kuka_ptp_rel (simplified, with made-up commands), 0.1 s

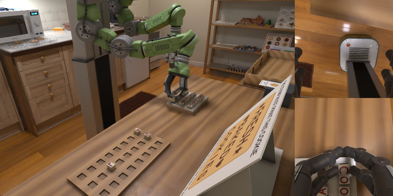R joints -17 -9 61 51 90 151 -45, 476 -183 66, -8 -46 -88, -99 16 0, 0, tips 18 -7 146, 18 6 146, -18 16 147, -18 -17 146. L joints -4 -58 88 86 113 156 -153, 343 182 127, 0 0 -100, 0 -100 0, 126, tips 18 74 147, 18 -74 147, -18 -74 147, -18 74 147. Torso joints 770. Base. Camera 773 -978 486, -42 78 -46, 89 46 -2

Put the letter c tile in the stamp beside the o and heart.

R: PTP_REL {A1 -0.06, A2 0.24, A3 -1.03, A4 0.47, A5 0.60, A6 -0.63, A7 0.75}
